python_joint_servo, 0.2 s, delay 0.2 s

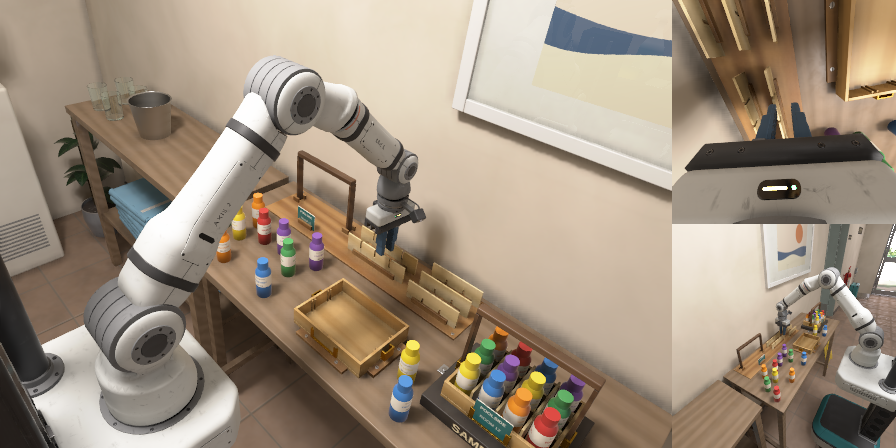R joints 0 39 92 0 49 -84, 646 3 91, 0 0 -100, -99 10 0, 20. Torso joints 512. Base. Camera -86 -542 793, 58 57 -58, 73 -69 6
arm.servo_j([-0.006, 0.688, 1.606, -0.004, 0.849, -1.458])
arm.gripper.move(0.020)
torso.move(0.512)
base.move(0.000, 0.000, 0.000)

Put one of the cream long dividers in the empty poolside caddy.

arm.servo_j([-0.036, 0.744, 1.546, 0.002, 0.845, -1.546])
